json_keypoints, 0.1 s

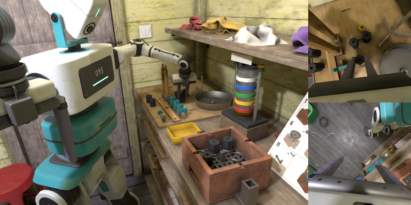R 240 -400 1137, 0 0 -100, 34 94 0, 128. L 306 607 889, -16 37 -91, 92 40 0, 33. Base. Camera 557 -632 1403, -30 87 -40, 95 30 -7
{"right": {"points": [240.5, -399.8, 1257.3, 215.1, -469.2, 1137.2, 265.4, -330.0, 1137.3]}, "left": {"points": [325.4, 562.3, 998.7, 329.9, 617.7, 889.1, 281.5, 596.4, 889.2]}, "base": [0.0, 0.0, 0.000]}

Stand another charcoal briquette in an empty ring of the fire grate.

{"right": {"points": [240.5, -399.9, 1257.3, 215.0, -469.2, 1137.2, 265.4, -330.1, 1137.4]}, "left": {"points": [327.4, 557.8, 1015.9, 327.5, 611.0, 906.3, 289.0, 594.5, 906.3]}}
